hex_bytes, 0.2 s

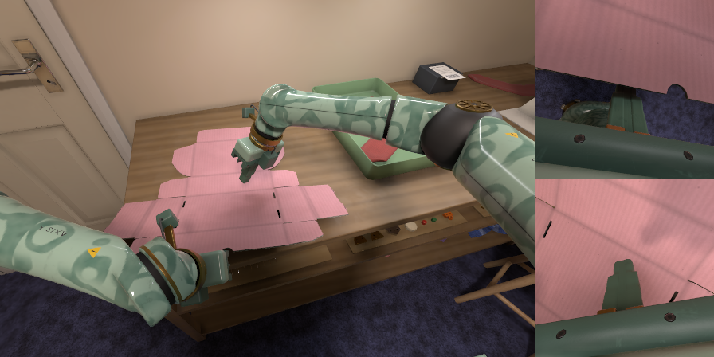R -56 453 406, -38 93 -5, 68 31 66, 0. L -109 469 182, 9 91 41, 98 -15 13, 0. Base. Head -11 48. Camera 1317, 0 75 66, 100 0 0

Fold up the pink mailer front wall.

6F079B7C2833822AF1FFF7BF7EB84D7FB81B802FFF800800800800800
